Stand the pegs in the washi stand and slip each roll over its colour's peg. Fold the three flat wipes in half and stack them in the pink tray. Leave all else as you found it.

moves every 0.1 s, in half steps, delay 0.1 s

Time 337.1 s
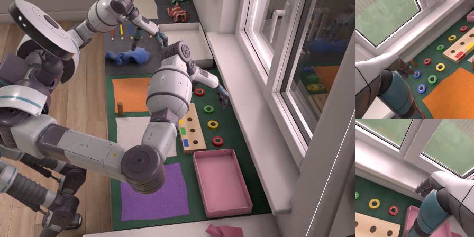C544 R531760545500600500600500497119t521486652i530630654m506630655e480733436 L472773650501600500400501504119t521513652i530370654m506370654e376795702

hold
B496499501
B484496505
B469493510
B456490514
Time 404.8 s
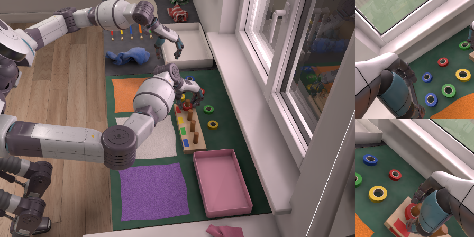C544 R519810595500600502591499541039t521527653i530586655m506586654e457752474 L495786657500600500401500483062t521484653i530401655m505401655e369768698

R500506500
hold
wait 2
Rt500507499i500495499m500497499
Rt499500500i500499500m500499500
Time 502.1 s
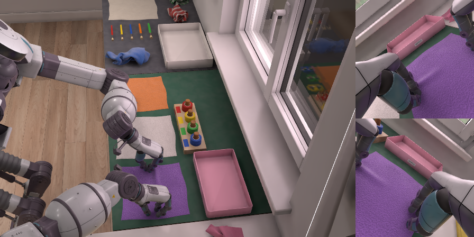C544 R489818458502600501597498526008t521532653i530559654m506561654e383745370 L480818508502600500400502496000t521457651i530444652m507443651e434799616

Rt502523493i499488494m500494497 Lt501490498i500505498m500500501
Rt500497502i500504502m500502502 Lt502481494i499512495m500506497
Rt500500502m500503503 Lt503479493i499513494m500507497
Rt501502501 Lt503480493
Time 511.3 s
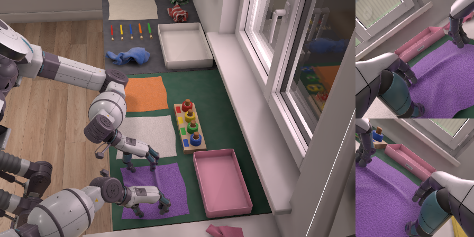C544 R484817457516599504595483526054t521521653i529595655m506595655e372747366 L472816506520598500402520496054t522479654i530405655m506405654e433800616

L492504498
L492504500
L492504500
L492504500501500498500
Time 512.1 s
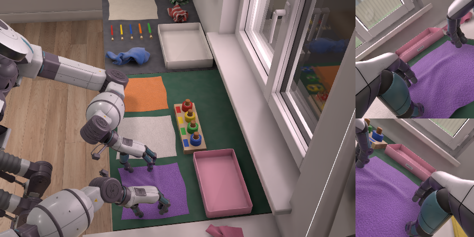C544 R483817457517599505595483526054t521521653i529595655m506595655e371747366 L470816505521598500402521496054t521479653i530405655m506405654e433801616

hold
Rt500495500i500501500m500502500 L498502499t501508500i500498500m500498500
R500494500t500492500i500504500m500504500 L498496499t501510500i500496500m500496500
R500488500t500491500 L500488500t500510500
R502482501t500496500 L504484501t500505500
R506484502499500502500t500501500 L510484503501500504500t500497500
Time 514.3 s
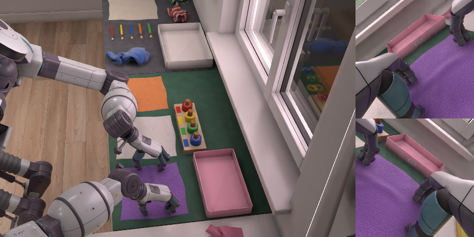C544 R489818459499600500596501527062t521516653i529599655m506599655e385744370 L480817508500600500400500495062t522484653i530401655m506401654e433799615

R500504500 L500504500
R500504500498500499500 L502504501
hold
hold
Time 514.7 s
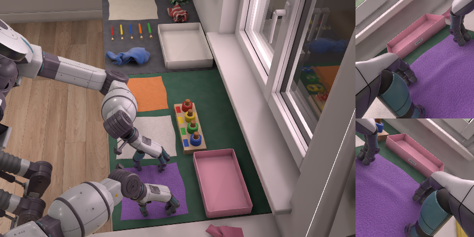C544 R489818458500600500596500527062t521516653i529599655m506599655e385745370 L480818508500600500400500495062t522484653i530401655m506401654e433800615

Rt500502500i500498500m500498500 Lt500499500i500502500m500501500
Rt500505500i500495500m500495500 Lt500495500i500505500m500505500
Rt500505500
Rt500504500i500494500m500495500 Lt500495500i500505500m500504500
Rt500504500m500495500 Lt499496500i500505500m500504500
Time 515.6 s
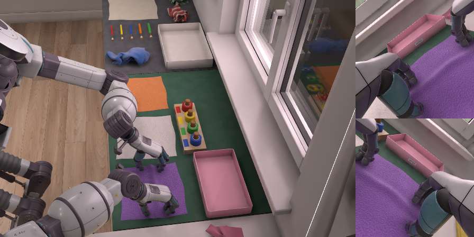C544 R489818458500600499596500527048t521524653i529590654m506594654e385745370 L480818508501600500400501495049t521476653i530405655m506408654e433800615

Rt500506500i500496500m500496500 Lm500503500
Ri500497500m500496500 Lt500495500i500505500m500503500
Lt500498500
Rm500497500 Lt499506501i500497500m500499500
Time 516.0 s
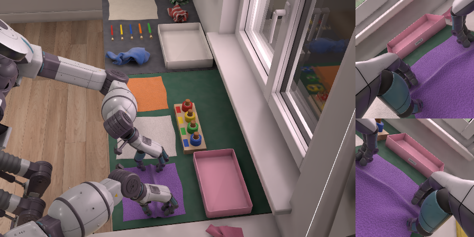C544 R489818458500600499596500527037t522530653i529585654m506590654e385745370 L480818508500600500400500495037t522468652i530412654m506410654e433800615

Rt500500501 Lt499507501i500496500
Rt500499500 Li500496500m500497500
Lt500503500
Rm500499500 L500502500t500503500i500497500
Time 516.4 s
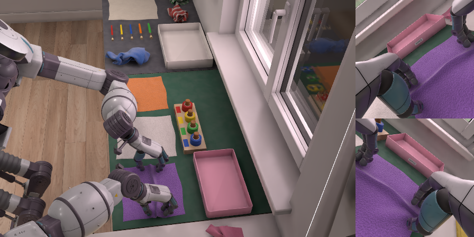C544 R489818458500600499596501527036t522530653i529584654m506588654e385745370 L480818508500600500400500495045t521474653i530409654m506408654e433800615

Rt500502500i500498500m500498500 L500500500t500497500i500501500m500502500
Rt500506500i500496500m500497500 Lt500494500i500505500m500506500
Rt500507499i500495499 Lt500490500i500509500m500510500
Rt500507499i500495499m500497500 Lt500496500i500509500m500504500
R500500500501500498500t500505499i500496499m500497499 L500502500501500498500t500497500i500504500m500504500
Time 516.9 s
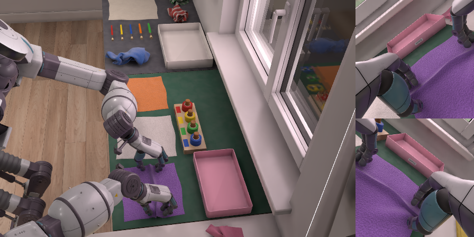C544 R489818458500600499596501527027t522535652i529580654m506585654e385745370 L480818508500600500400500495032t521468653i530415654m506416654e433800615

R500500500 Lt500501500i500499500m500500501
Rt500503500i500498500m500498500 Lt500496499i500501500m500502500
R500502500502500501500i500498500 Lt501493498i500504499m500503499
Rt500502500m500498500 L500502500t501492498
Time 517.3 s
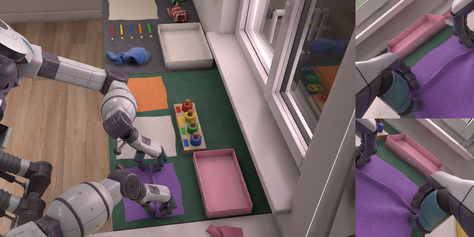C544 R489818458500600500596500527020t522539652i529577653m506582654e384745370 L480818508501600500400501495029t521467653i530418654m506417655e433800615

Rt500502500i500497500m500497500 Li500503499
Rt500503499 Lt500497500i500502500
Lm500501500
Rt500500501m500499500 Lt499505502i500498501m500500501
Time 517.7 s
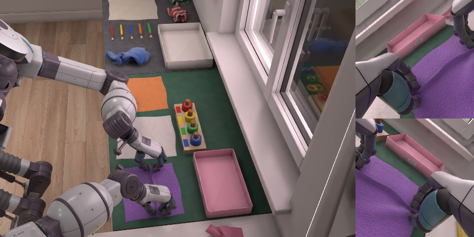C544 R489818458500600500596500527014t522542651i529574653m506579654e384745370 L480818508501600500400501495018t522459652i530421654m506420654e433800615

Rt500497501i501501501 Lt499504501
L500498500t500499500i500502500m500501500
L500498500t500495499i500503499m500502499
Rt500498501 L500496500t500502501i500499501m500499500
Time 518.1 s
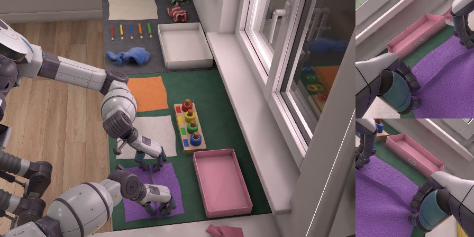C544 R489818458500600500596500527016t522540652i530575654m506578654e384745370 L480818508501600500400501495018t522460652i530422654m506421654e433800615

Rt500498501 L500496500t499504501m500499501
Li500498501m500499501
hold
hold
L498500499499500498500t500502500i500498500m500498500
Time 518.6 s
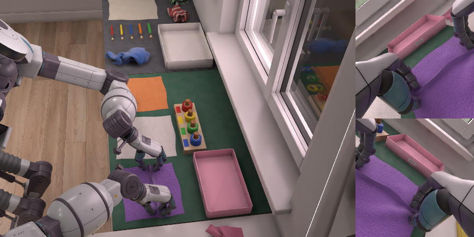C544 R489818458500600500596500527016t522540653i530575654m506578654e384745370 L480817508501600500400501495024t521464653i530420655m506420655e433799615

L496498499t500506500i500494500m500495500
L496498499501500498500t500509500i500491500m500492500
L496500499501500498500t500509500i500492500m500492500
L494500498501500498500
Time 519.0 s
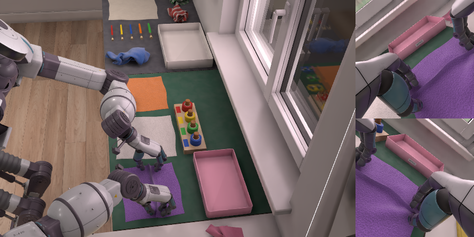C544 R489818458500600500596500527016t522540653i530575654m506578654e384745370 L479817508503600500400503495040t521472653i530411655m506412655e433800615

L494500498499500498500
L496498499499500496500
L496500501
L496500499501500498500
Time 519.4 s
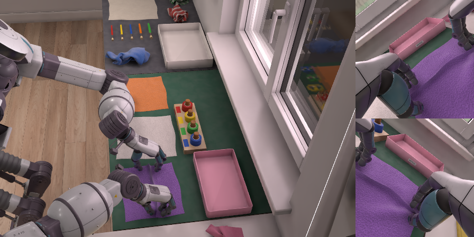C544 R489818458500600500596500527016t522540653i530575654m506578654e384745370 L478817507505600500400505495045t521475653i530410655m506410655e433800616

L496500499501500498500
hold
L498500499
hold
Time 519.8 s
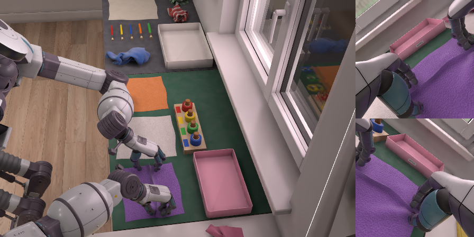C544 R489818458500600500596500527016t522540653i530575654m506578654e384745370 L478817507506600500400506495045t521475653i530410655m506410655e433800616

hold
L500502500
L500504500
L499506502
L499506502
hold
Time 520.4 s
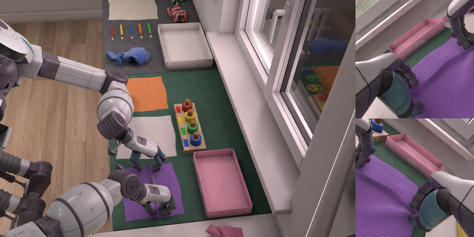C544 R489818458500600500596500527016t522540653i530575654m506578654e384745370 L478817507506600500400506495045t521475653i530410655m506410655e433801616

hold
L504504501t500498500i500503500m500503500
L506504500t500495500i500506500m500506500
Li500506500
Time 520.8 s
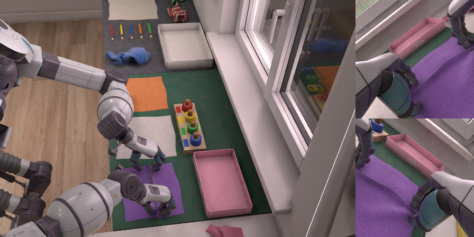C544 R489818458500600500596500527016t522540653i530575654m506578654e384745370 L478817507506600500400506495042t521475653i530413655m506413655e433801616

L506504502t500499500i500506500m500506500
L508504502t501496499i500503499m500501499
L508506502t501491499i500504499m500502499
L508506500t500497500i500502500m500501500
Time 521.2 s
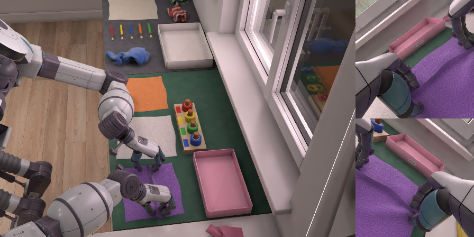C544 R489818458500600500596500527016t522540653i530575654m506578654e384745370 L479817507505600500400505495037t521475653i530419654m506417654e433801616

L508506502t500494499i500503500m500502500
L508506502t501490498i500505499m500504499
L508506502t500495500i500501500m499500500
Lt500494500i500501500m500501500
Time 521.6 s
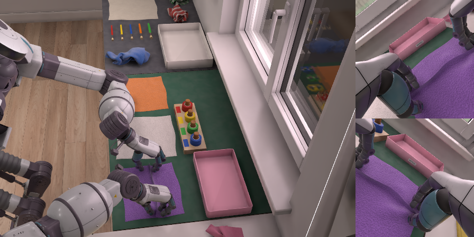C544 R489818458500600500596500527017t522540653i530575654m506578654e384745370 L480817508505600500400505495030t521472653i530423654m506420654e433800616

Lt500498500i500499500m500499500
Lt500493499i500503500m501502500
L504506501t501490498i500504499m500503499
Lt500498500i500499501m500500501
Lt500498500i500498501m500499501
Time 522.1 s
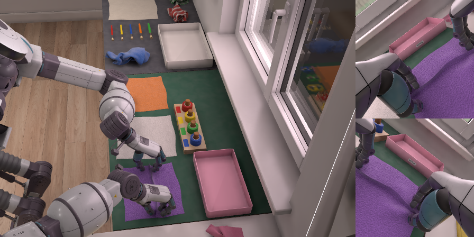C544 R489818458500600500596500527017t522540653i530575654m506578654e384745370 L480817508505600500400505495025t521468653i530425654m506421654e433800616

L502504501t500496500i500501500m500500501
Lt501491499i500505499m500502499
Lt501490499i500506499m500503499
Lt501491498i500504499m500503499
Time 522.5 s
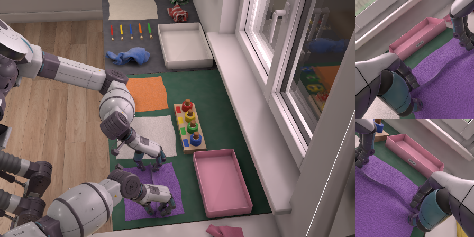C544 R489818458500600500596500527017t522539653i530575654m506578654e384745370 L480817507505600500400505495021t521466653i530427654m506422654e433800616

Lt500493498i500503499m500503499
L502502501t500495499m500502500
hold
hold
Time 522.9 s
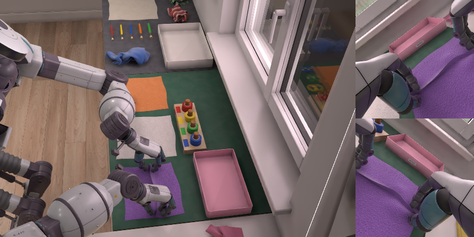C544 R489818458500600500596500527017t522539653i530575654m506578654e384745370 L480818508506600500400506495011t522459652i530430653m506425653e433800616

L498498499t500501500
Lt500502501i500500501
L500500500i500499501
Lt499503501i500492501m500497501
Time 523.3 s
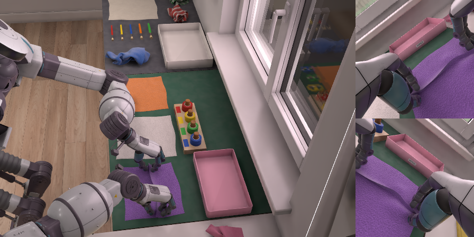C544 R489818458500600500596500527017t522539653i530575654m506578654e384745370 L480817508506600500400506495012t522460652i530430654m506425654e433800616

hold
hold
Lm500499500
Lt500502501
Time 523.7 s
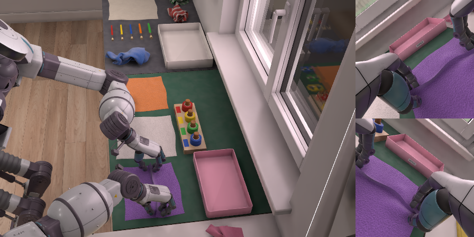C544 R489818458500600500596500527017t522539653i530575654m506578654e384745370 L480817508506600500400506495019t521462653i530422654m506422654e433800616

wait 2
Rt499500500m500499500 Lt500499500i500501500m500502500
Rt500504499i500497499m500498500 Lt500495500i500504500m500505500
Rt500506498i499496499m500497500
Rt500506498 Lt500495500i500504500m500505500
Ri500498500 Lt500495500i500504500m500505500
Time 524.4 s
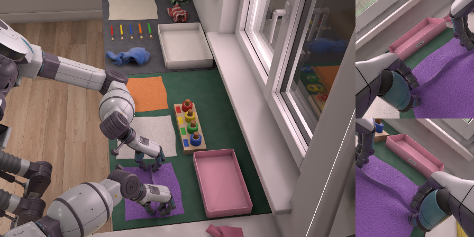C544 R489818458500600500596500527010t522543652i530572653m506576654e384745370 L480817508506600500400506495012t521458653i530425654m506427654e433800616

R500500500t500502500 Lt500495500i500504500m500505500
Ri500499500m500499500 Lt500494500i500505500m500505500
Ri500498500 Lt500494499i500505500m500505500
Rt500502500m500498500 Lt500493499i500505500m500505500
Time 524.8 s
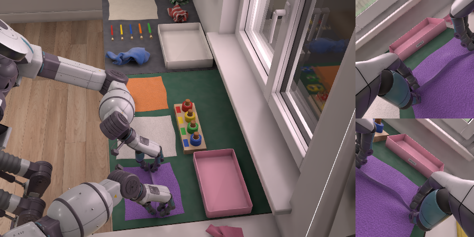C544 R489818458500600500596500527006t522546651i530570653m506575654e384745370 L480817508506600500400506495002t521454654i530430655m506433655e433800616

Lt500493499i500506500m500506500
Rt500502500i500498500m500498500 Lt500497499i500507499
Rt500502500 Lt500494499i500504499m500503499
Rt500502500i500498500m500498500 Lt500489497i500506498m500504498
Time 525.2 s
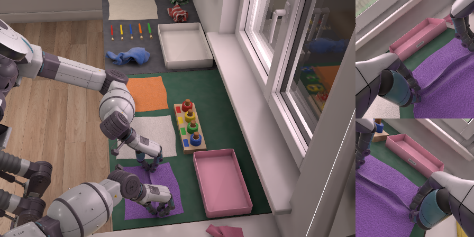C544 R489818458500600500596500527002t522548651i530568654m506573654e384745370 L480817508506600500400506495000t522455655i530434656m506436656e433800616

Ri500497499 Lt501485496i499507497m500504497
Rt500503500m500498500 Li499508497m501505497
Rt500503499i500497499
Ri500497499m500498499
Rt500503499i500496499
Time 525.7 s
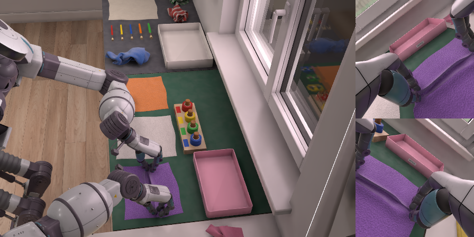C544 R489818458500600500596500527000t522548652i530567654m506570653e384745370 L480817508506600500400506495000t522453655i530434655m506437655e433800616

hold
Rm500499500
hold
Rt500504499
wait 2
R500494500t500505499i499495499m500499500 L500496500t501485495i500509497
R500488500t501507498i499494498m500498499 L500490500t501483494i500511496m500506497e506490500
R500484500t501508498 L500486500e507486498
R500484500i500493498m500498500 L500484500i499511496
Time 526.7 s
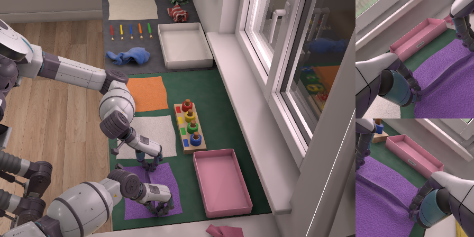C544 R489817458500600500596500527000t522549652i529567654m506568653e384744370 L480816508506600500400506495000t522452654i531434656m506437655e434799616

R500482500 L500482500
R500482500t501508497 L500482500
R500480500t501509497i500492497m500498499 L500480500
R500478500 L500480500
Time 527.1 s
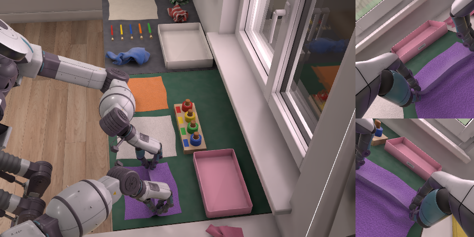C544 R489813458500600500596500527000t522549652i530567655m506567653e383743370 L480812508506600500400506495000t522452654i531434656m505438654e434797615

R500474500 L500474500
R500470500501500498500 L500470500501500502500
R501466498 L500468500
R501464498 L501466498e514476494
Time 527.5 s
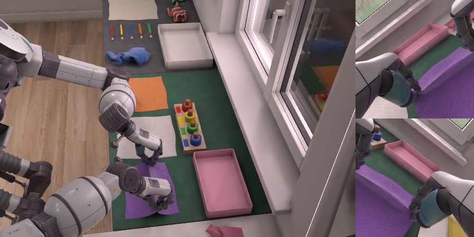C544 R489807458501600501596499527000t522549652i530567655m506566652e382742369 L480806508505600500400505495000t522452654i531434656m505438654e436795614

R502466501 L500464500e518458501
R499468502 L500466500499500502500e522442511
R499466502 L500466500e521438513
R500466500501500498500 L500466500e520438510
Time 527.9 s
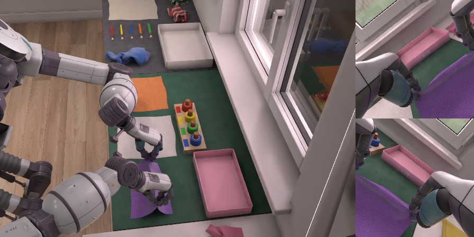C544 R489799458501600501596499527000t522549652i530567655m506566652e382741369 L480799508505600500400505495000t522452654i531434656m505438654e440784615

R501466498 L498464499499500502500e519434508
R500466500 L500464500e517432512
R500466500 L500466500499500502500e515432511
R500466500 L500466500e512434510
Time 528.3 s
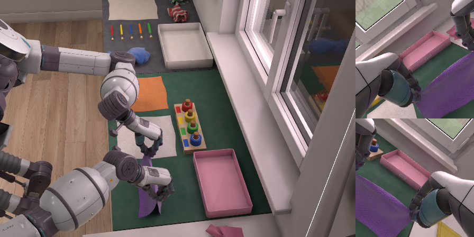C544 R489792458502600501596497527000t522549652i530567655m506565652e382740369 L480792508504600500400504495000t522452654i531434656m505438654e444770618

R500472500 L500470500e508444507
R500478500 L500476500499500502500e505460504
R500488500 Le503480503
L501496498
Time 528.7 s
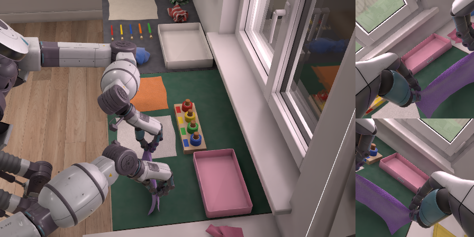C544 R489786458502600501596497527000t522549652i530567655m506565652e382738369 L479786508503600500400503495000t522452654i531434656m505438654e445761619

hold
L500498500
hold
hold
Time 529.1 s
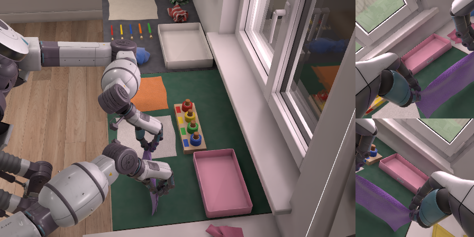C544 R489786458502600501596498527000t522549652i530567655m506565652e382738369 L480786508503600500400503495000t522452654i531434656m505438654e446761619

hold
hold
hold
hold
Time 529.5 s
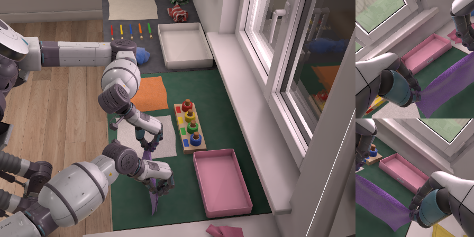C544 R489786458502600501596498527000t522549652i530567655m506565652e382738369 L479786508503600500400503495000t522452654i531434656m505438654e446761619

hold
hold
hold
R500500500501500498500
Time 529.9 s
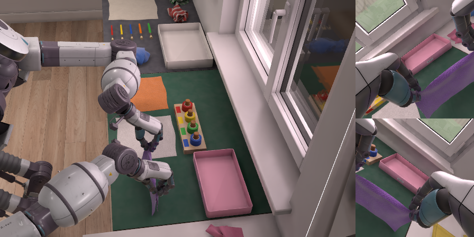C544 R489786458502600501596498527000t522549652i530567655m506565652e382738369 L479786508503600500400503495000t522452654i531434656m505438654e445761619

hold
hold
hold
hold
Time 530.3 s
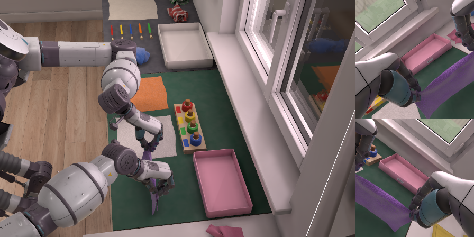C544 R489786458503600501596497527000t522549652i530567655m506565652e381738369 L479786508503600500400503495000t522452654i531434656m505438654e445761619

hold
hold
R494498498 L494496498e501486502
R489496496 L488494498e502478501
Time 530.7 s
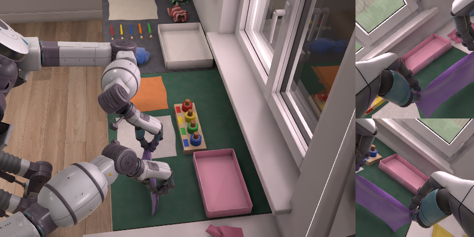C544 R489786458503600501596497527000t522549652i530567655m506565652e381738369 L479786508503600500400503495000t522452654i531434656m505438654e446760619

R484494497 L484492497e503472505
R482494497 L484494497e503472505
R482494497 L484494497e502470501
R486496498498500499500 L486494498500500500500e501472502
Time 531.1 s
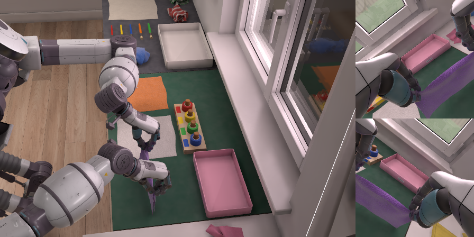C544 R486785458503600501596497527000t522549652i530567655m506565652e378738368 L476785507503600500400503495000t522452654i531434656m505438654e446754619

R496504501 L498504501e500476506
R506512502 L511516504e499484510
R516518503 L522522505e498496508
R522522503499500502500 L522522503
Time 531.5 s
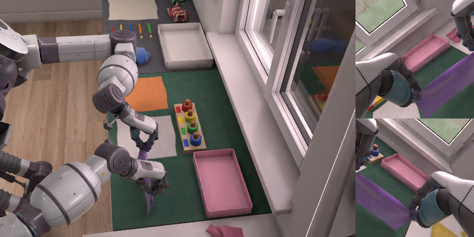C544 R485786458503600500596497527000t522549652i530567655m506565652e379739368 L476787507503600501400503495000t522452654i531434656m505438654e446750621

R522522503 L522522505
R522522505 L522522505
R522522503 L522522505
R522522505 L520522504500500500500
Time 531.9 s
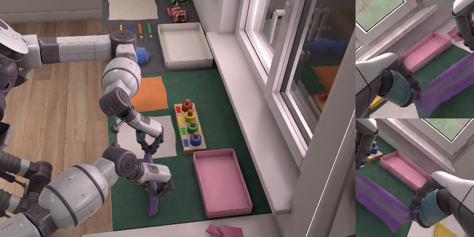C544 R490791458502600500596498527000t522549652i530567655m506565652e383739370 L481791508503600501400503495000t522452654i531434656m505438654e445753622

R522522505 L522522505
R522522503500502500500e519496508 L522522503
R522522503 L522522503499500502500
R522520505500500500500 L522522505e499504504
